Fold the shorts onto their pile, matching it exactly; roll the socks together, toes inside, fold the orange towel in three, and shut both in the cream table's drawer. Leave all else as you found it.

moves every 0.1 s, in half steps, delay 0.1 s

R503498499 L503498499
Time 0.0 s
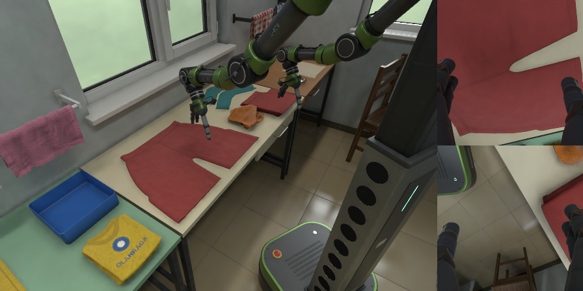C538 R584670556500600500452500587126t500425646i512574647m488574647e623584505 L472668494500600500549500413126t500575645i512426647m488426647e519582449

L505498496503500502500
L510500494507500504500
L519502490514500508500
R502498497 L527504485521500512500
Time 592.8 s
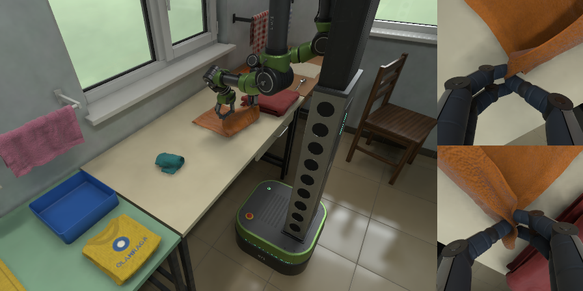C538 R537685572492600505482493598002t500493641i512511645m488512645e612595554 L497677531488599507598511514000t500502641i512492645m488498643e542596462

R485514514495502493500 L476524521497502494500
R485516514497502494500 L476526521497500494500
R486518513497502494500 L477528519495500493500
R486520513497502494500 L478528518495502493500
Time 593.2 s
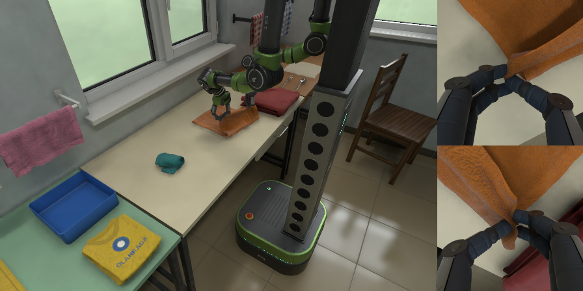C538 R534688575497600502482497598001t500493641i512511645m488512645e604596557 L492682535492600505599507513000t500502641i512492645m488498643e535596470

R487520511496502495500 L482530515495502493500
R487518511496502495500 L483530513496500495500
R491518508496500495500 L485532514496500495500
R491520508496500495500 L486532513497500494500
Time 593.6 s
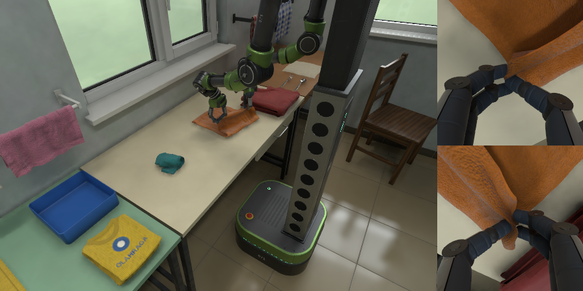C538 R531692577500600500483500599001t500493641i512511645m488512645e598596560 L489688538497600502599503513000t500502641i512492645m488498643e528595478

R492522509497502494500 L486534513495500493500
R492524509 L487534511495500493500
R492522507498502496500 L488534509495500493500
R494520506498500496500 L491532508497500494500
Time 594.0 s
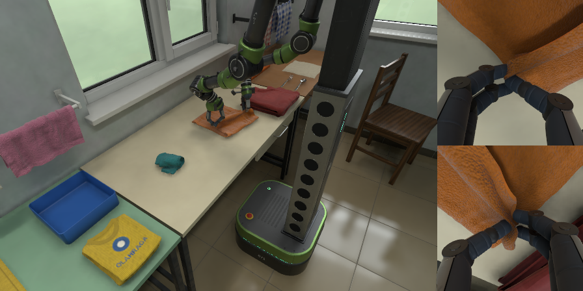C538 R529696579503600498484503599001t500493641i512511645m488512645e591596564 L486695541501600499599499512000t500502641i512492645m488498643e520593486

R495514504498500496500 L494524506498500496500
R498512503 L496518502498500496500
L500510500498500499500
hold
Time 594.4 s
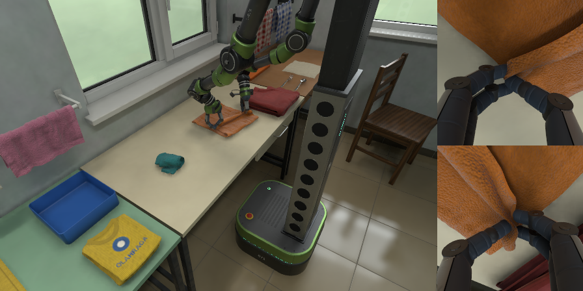C538 R528699580505600496484504599001t500493641i512511645m488512645e586595566 L485699542504600497599496512000t500502641i512492645m488498643e512589494

hold
hold
hold
hold
L501498498
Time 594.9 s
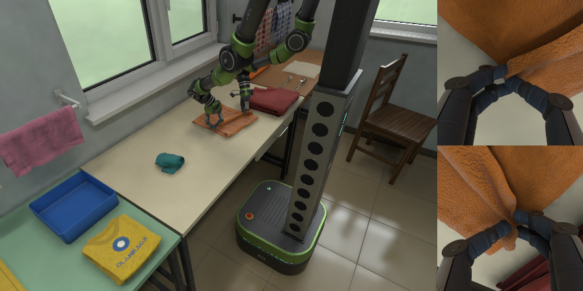C538 R528699580505600496484504599001t500493641i512511645m488512645e586595566 L485700542504600497599496512000t500502641i512492645m488498643e511588495

R502498497
hold
hold
hold
R500492500501500503500 L502486497502500504500
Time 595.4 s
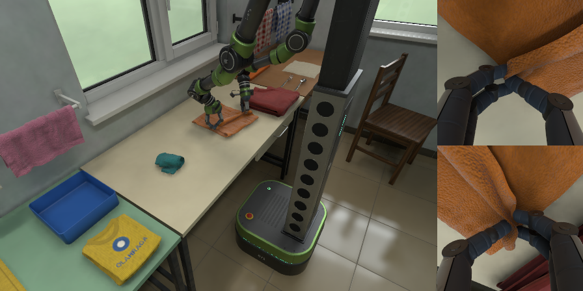C538 R529699579505600496484504599001t500493641i512511645m488512645e586595566 L485699542504600497599496512000t500502641i512492645m488498643e511589494

R497480501503500506500 L503474495505500507500
R493466500507500511500 L506456490507500511500
R490456501512498516500 L507442488512498516500
R487446502514496520500 L506430485514498520500
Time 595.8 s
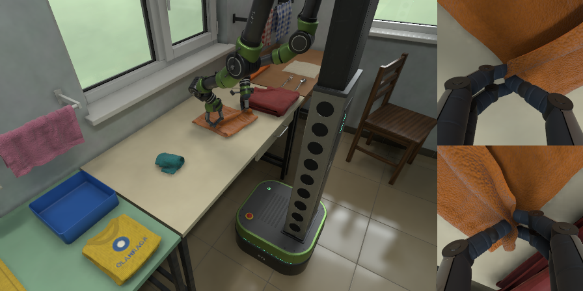C538 R527695580501600499484501599001t500493641i512511645m488512645e590596564 L485694541499600500599501513000t500502641i512492645m488498643e518592488

R484438504515496522500 L504424486515498522500
R481434505515496522500 L502420489515498522500
R477434508515498522500 L499420490515498522500
R475434507514498520500 L495420493514498520500
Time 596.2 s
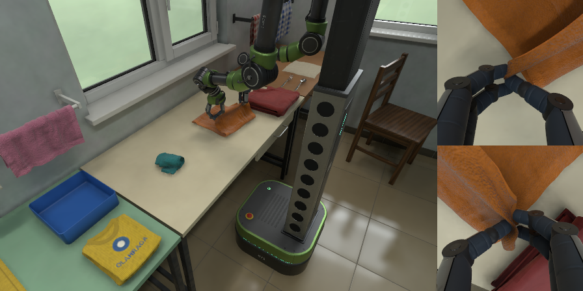C538 R524684581487599508482489598001t500493641i512511645m488512645e600596559 L485680539486599509598513515000t500502641i512492645m488498643e531596474

R474434508512498519500 L491420495514498520500
R473432507512498519500 L487420499512498519500
R472432509512498519500 L483422502512498519500
R472432509512500519500 L479422504512498519500
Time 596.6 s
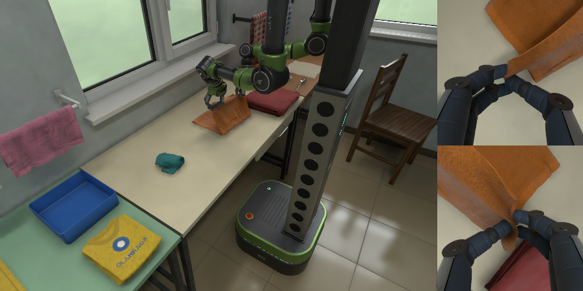C538 R518671583474595517483478596001t500493641i512511645m488512646e607596556 L482664539473594518595524518000t500502641i512492645m488498643e541596465

R471432511513500517500 L478422506514498520500
R468432512513500517500 L475422507514498520500
R468432512513498517500 L475424507512498519500
R468432512511498518500 L474426508513498517500
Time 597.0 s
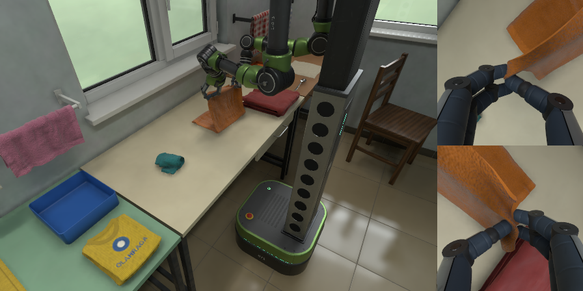C538 R512660585465591524485470594001t500494641i512511645m488512646e609595556 L478652540463589525592533521000t500502641i512492645m488498643e543596462

R467432513511498518500 L474426508513498517500
R466432515512498516500 L473426510513498517500
R463432516512498516500 L472426509512498516500
R463432516512498516500 L470428513510500515500
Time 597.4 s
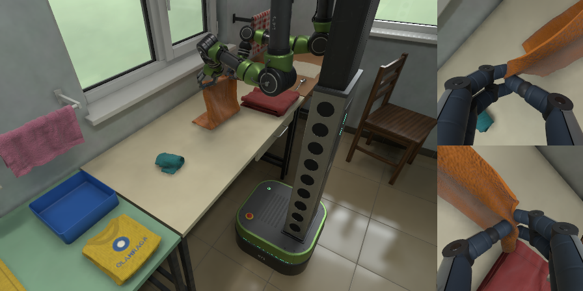C538 R505646588455584530488461591001t500494641i512511645m488512646e608595556 L472636542453582532588541525000t500502641i512492645m488498643e545596461

R463432516512498516500 L469428514510500515500
R462432518513498514500 L466428515512500516500
R461432517513498514500 L466430515512498516500
R460434518512500516500 L465430517512498516500
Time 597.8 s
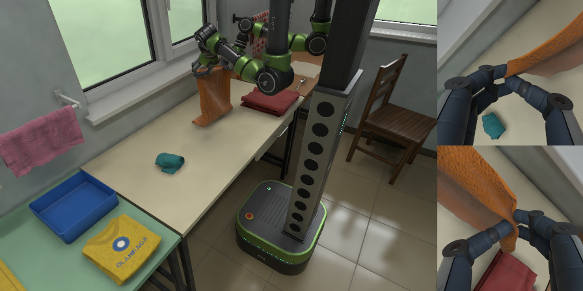C538 R497633592447577535491453588001t500494640i512511645m488512646e605596557 L466623545445575537584547528000t500502641i512492645m488498643e542596463

R460434518512500516500 L464430519510498515500
R460434521512498516500 L462430518510500515500
R461434519513498514500 L462434518510500515500
R460436521510498515500 L461434519512500516500
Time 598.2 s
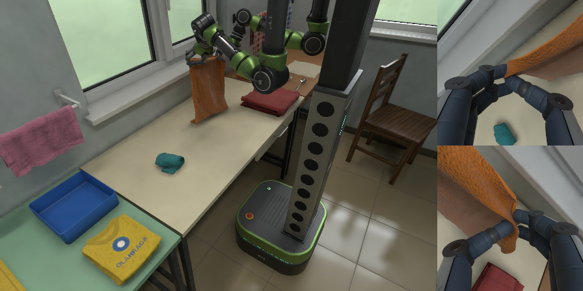C538 R491623595441570540494447585000t500494640i512511646m488512646e602596559 L459612548439568541579552532000t500502641i512492645m488498643e540596466

R460436521510500515500t500516492 L463434520510500515500
R460436521510500515500 L461434519510500515500
R460436521511500513500 L460434521510500515500
R459438523510500515500m500481491 L459434523510498515500
